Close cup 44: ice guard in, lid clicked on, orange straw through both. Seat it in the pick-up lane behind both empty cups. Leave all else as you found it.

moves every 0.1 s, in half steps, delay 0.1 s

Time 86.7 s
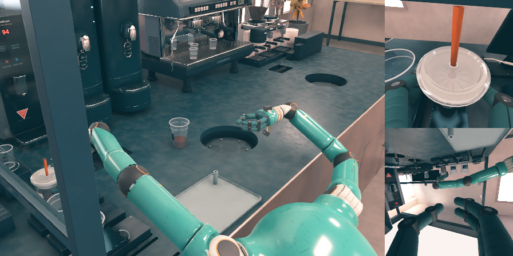C527 R548652559412502453547500412019t500481646i512518647m488518647e651693550 L386675488442548434424500565071t500549645i512460647m488462647e458652463

L480506483
L483504487
L491502491
L498500497
hold
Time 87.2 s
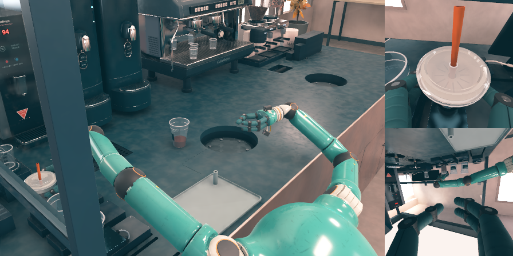C527 R548652559412502453547500412019t500481646i512518647m488518647e651693550 L382676485442548434424500565071t500549645i512460647m488462647e456653461

hold
hold
L501502502
L501508502
L501510502
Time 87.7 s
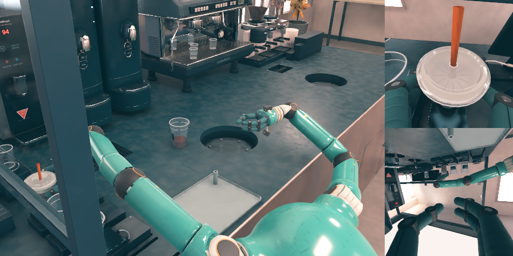C527 R548652559412502453547500412019t500481646i512518647m488518647e651693550 L382676485442548434424500565071t500549645i512460647m488462647e456653461

L500510500
L500510500
L502510499
L502510499
L500510500
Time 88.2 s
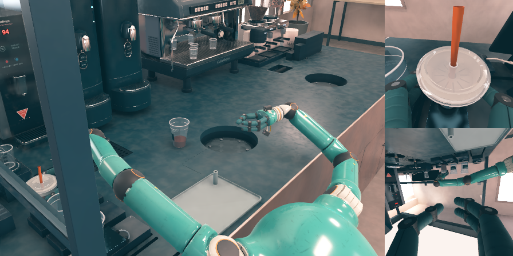C527 R548652559412502453547500412019t500481646i512518647m488518647e651693550 L382680485442548434424500566071t500549645i512460647m488462647e455654460

L500510500
L500500500
hold
hold
hold
